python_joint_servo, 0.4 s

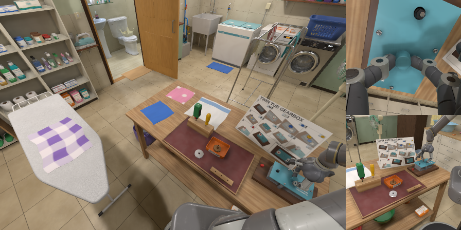R joints 72 42 26 104 -37 45 -28, 402 -430 905, 3 0 -100, 96 -27 3, 21, tips 0 -24 175, 30 95 177, 0 20 177, -30 94 176. Torso joints 809. Base. Camera 20 169 1680, 69 11 -72, 16 -99 0
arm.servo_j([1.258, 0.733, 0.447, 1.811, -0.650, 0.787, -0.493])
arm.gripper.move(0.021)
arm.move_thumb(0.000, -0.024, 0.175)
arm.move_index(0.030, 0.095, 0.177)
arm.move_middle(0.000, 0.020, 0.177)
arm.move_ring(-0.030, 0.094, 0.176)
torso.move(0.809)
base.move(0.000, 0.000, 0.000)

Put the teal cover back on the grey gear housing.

arm.servo_j([1.256, 0.737, 0.445, 1.810, -0.650, 0.783, -0.490])
arm.gripper.move(0.006)
arm.move_thumb(0.000, -0.002, 0.166)
arm.move_middle(0.000, -0.015, 0.160)
